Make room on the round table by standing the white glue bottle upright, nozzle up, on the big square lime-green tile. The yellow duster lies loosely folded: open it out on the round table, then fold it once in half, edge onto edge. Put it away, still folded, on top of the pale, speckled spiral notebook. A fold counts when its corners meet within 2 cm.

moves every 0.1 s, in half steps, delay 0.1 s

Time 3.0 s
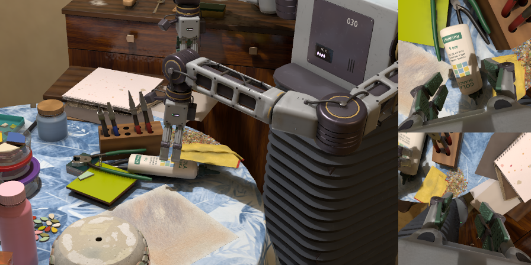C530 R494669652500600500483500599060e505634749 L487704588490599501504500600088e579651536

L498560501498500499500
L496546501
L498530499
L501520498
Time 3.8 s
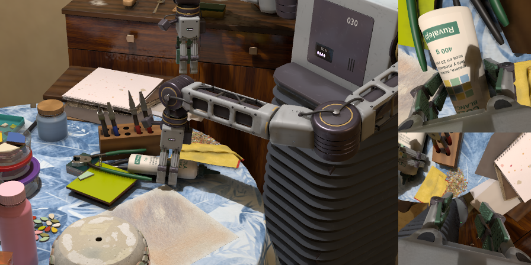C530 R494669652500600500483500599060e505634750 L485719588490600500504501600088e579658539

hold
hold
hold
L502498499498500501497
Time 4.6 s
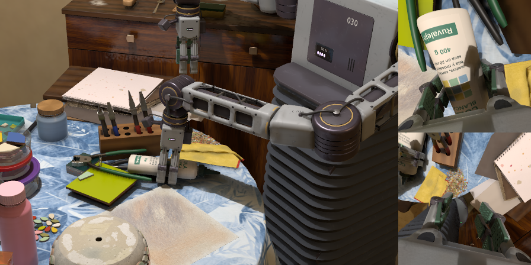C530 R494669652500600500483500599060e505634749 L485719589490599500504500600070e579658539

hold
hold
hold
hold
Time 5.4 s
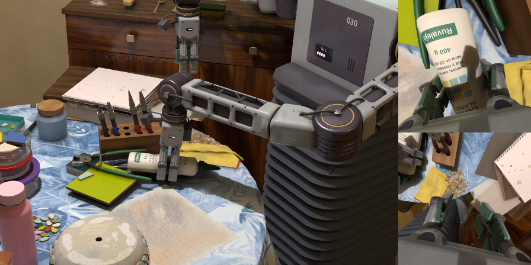C530 R494669652500600500483500599060e505634749 L485715588491600504500496600070e579657538

L495438497522480495500e497488497
L493456496527476492500e498494499
L489468493527474492500
L486468492527474492500
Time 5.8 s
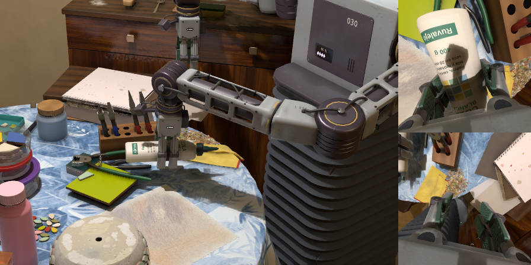C530 R494669652500600500483500599060e505634750 L483705588494598519484481597070e579655537

L486468492529474493500
L487468493529474493500
L487468493527474492500
L486468492527474492500
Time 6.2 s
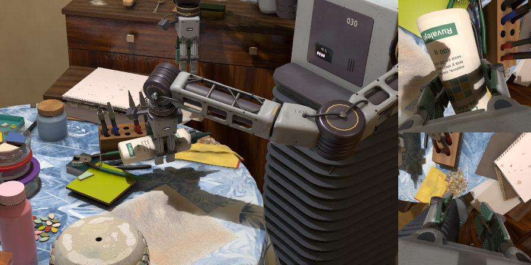C530 R494669652500600500483500599060e505634750 L479699586495593537465464586070e580657538

L486468492527474492500
L486468492529474493500
L487468493529474493500
L487468493527474492500
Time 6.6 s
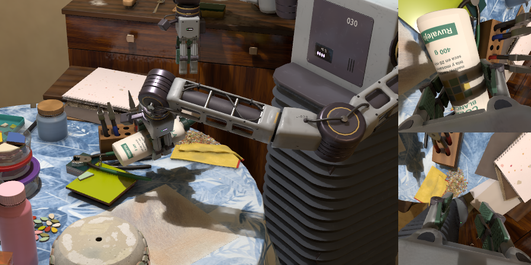C530 R494669652500600500483500599060e505634750 L476694585492584554448451569070e580658538

L486468492527474492500
L486470492527474492500
L486472490529474493500
L484472490529474493500
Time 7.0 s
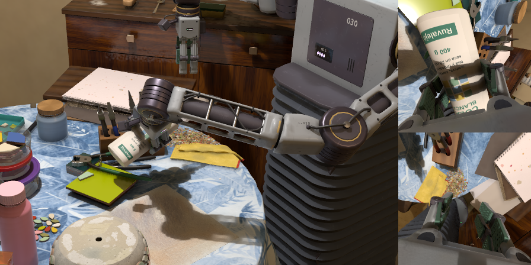C530 R494669652500600500483500599060e505634750 L472688583485573567433443547070e581660538

L484474490527474492500
L484478492527474492500e504508499
L482480489527474492500
L481480487529474493500
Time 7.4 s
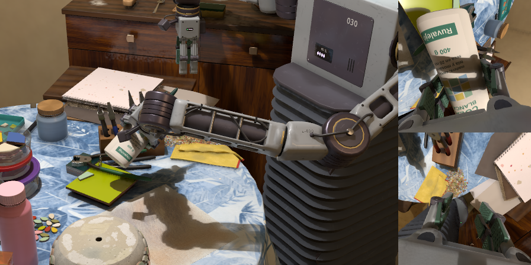C530 R494669652500600500483500599060e505634750 L468685582477561576423441525070e582663538

L481484487529474493500
L482486489527472492500
L482488489527472492500
L482490489527474492500
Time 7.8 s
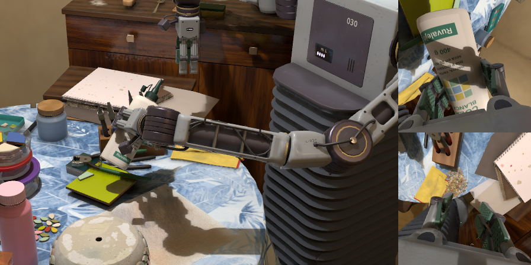C530 R494669652500600500483500599060e505634750 L463682579464546581417444494070e584667538

L481492487529474493500
L479492486527474492500
L479494486527474492500
L479494486529474493500
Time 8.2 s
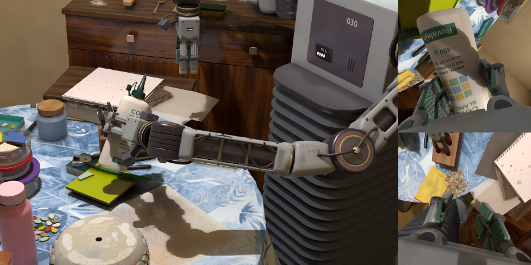C530 R494669652500600500483500599060e505634750 L458681576451532581417453468070e587673539

L479498486529472493500
L477498486527472492500
L477498486527474492500
L477498486527474492500
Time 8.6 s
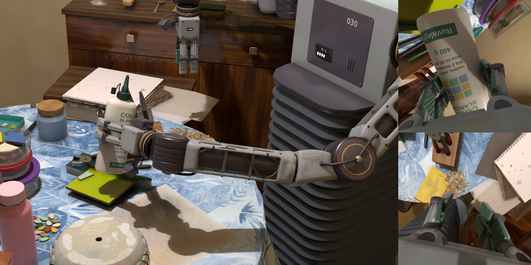C530 R494669652500600500483500599060e505634750 L452681573437520575424467445070e589678541

L479500486527474492500
L478500488527474492500
L481500487529474493500e509518513
L484504490526474494500
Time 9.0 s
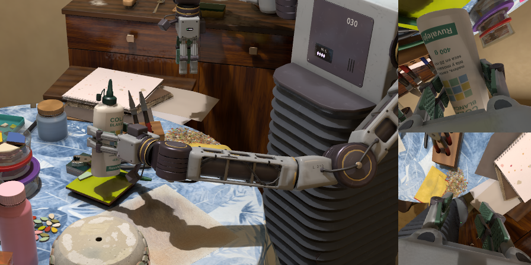C530 R494669652500600500483500599060e505634750 L447683570425510565434484427070e591683544

L488518491522478495500
L493528494516484496500
L499530496511490497500
L502524499507494498500
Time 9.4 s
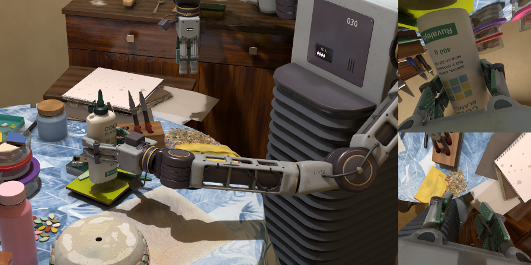C530 R494669652500600500483500599060e505634750 L444687569417504555445498417070e593687547

hold
L504498501500498500500
L504494501
hold
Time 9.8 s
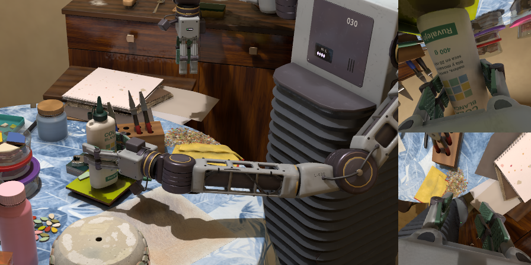C530 R494669652500600500483500599060e505634750 L444690569415504553447500415070e594689548

hold
L502500501
L502504501
L504506501
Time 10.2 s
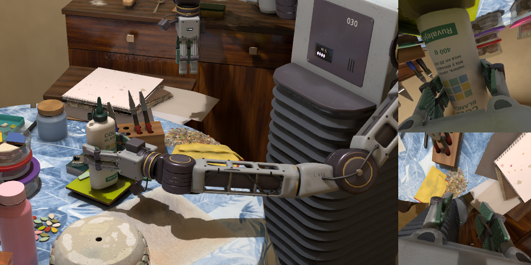C530 R494669652500600500483500599060e505634750 L444691569415504553447500415070e594689548

L504506499
L504506499
L504494501
hold
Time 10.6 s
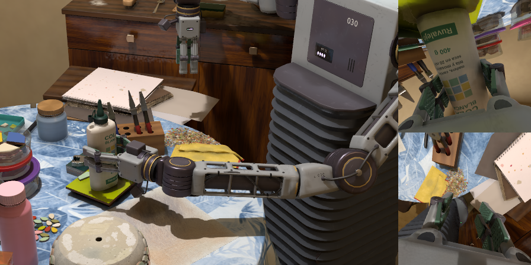C530 R494669652500600500483500599060e505634750 L444692569415503553447500415070e594690549

L502494499
hold
hold
hold
L504496499500500500530
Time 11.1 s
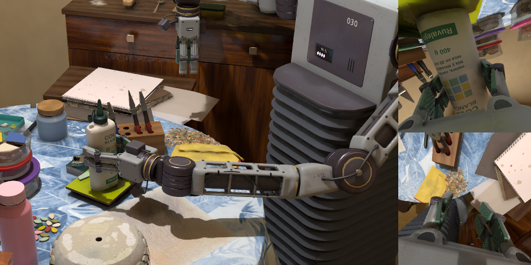C530 R494669652500600500483500599060e505634750 L444692569415504553447500415070e594690549

hold
hold
hold
hold
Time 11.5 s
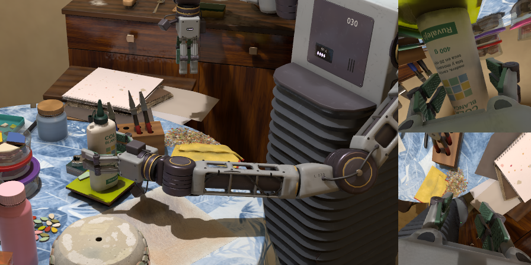C530 R494669652500600500483500599060e505634750 L444692569415504553447500415100e594690549

hold
L502496501
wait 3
L524496486
L549494471
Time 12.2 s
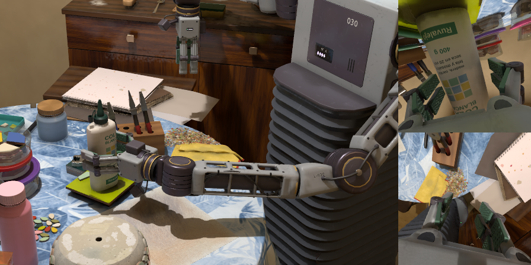C530 R494669652500600500483500599060e505634750 L444692569415504553447500415100e594690549

L576492454
L588488448499502502500
L574486455491512504500
L551486472482522508500
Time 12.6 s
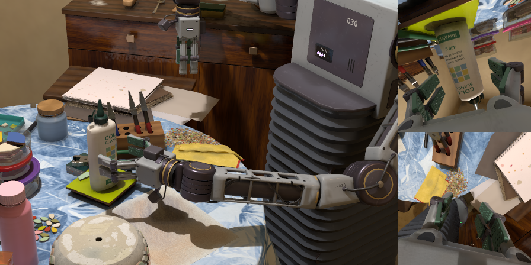C530 R494669652500600500483500599060e505634750 L457691560415504553447500415100e607694542

L536486480475528508500
L534486482473530508500
L536482482473530508500
L536482480473528508500
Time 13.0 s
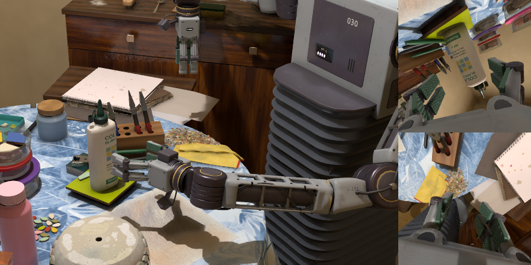C530 R494669652500600500483500599060e505634750 L466689555425510566434484427100e608691536

L536484480473528508500
L536484480473530509500
L536484480475530508500
L536482480475528508500
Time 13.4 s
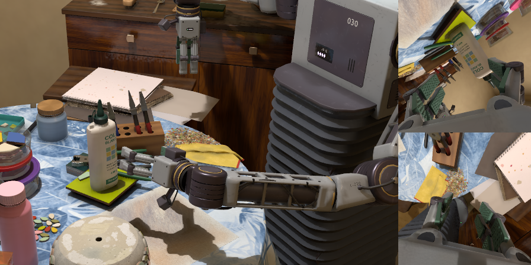C530 R494669652500600500483500599060e505634750 L473687551439520577422468446100e606684531

L536482480473528508500
L536484482473528508500e483454479
L536486480473528508500
L537486478473528508500
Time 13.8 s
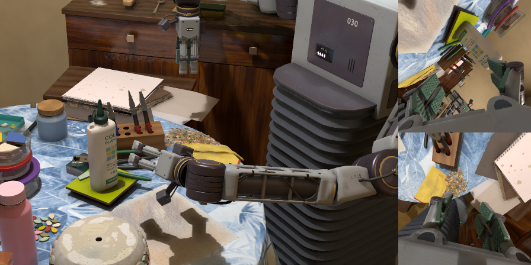C530 R494669652500600500483500599060e505634750 L480684547453531583416455470100e604677527

L536488480473528508500
L536488480473528508500
L536488480473528508500
L537488478473528508460
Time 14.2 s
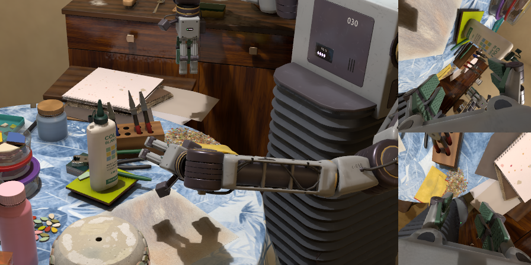C530 R494669652500600500483500599060e505634750 L487682543468545583415447496100e602670523

L538490479473528508460
L541490478474528506460
L546490475473528508460
L549490471473528508469
